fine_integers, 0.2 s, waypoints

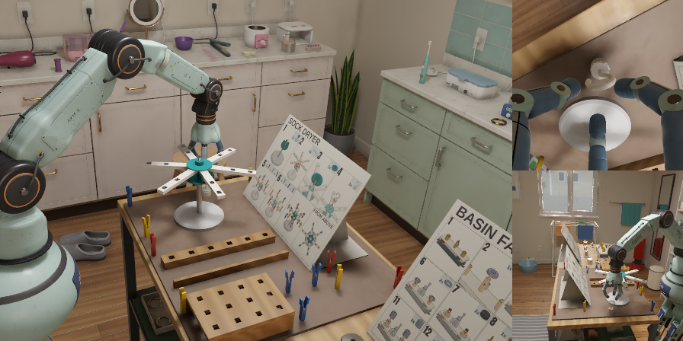R 552 248 118, 1 1 -100, 55 -83 0, 39, tips 0 -27 147, 23 14 147, -24 14 147. Base. Camera 5 -1126 910, 41 78 -48, 90 -44 6
55238,24838,11802,-30026,-9015,-156,3855,0,-2732,14673,2338,1352,14652,-2378,1381,14653,0,0,0

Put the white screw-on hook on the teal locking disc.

55471,24345,5741,-29150,-11517,-124,3853,0,-2717,14699,2353,1301,14648,-2384,1394,14648,-74,44,1
